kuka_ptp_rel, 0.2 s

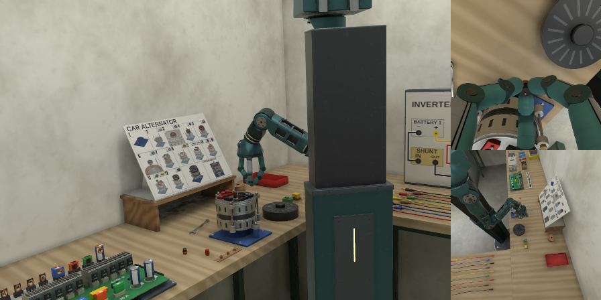R joints -69 -11 134 -15 -85 -162, 205 247 148, 1 0 -100, -68 -73 -1, 7, tips 0 -12 152, 10 6 152, -10 6 152. Torso joints 823. Base. Camera -1363 408 552, 98 -5 -18, -6 -100 -6

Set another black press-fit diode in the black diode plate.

PTP_REL {A1 -10.80, A2 1.06, A3 2.56, A4 -0.93, A5 -4.25, A6 0.92}
GRIP(0.0)
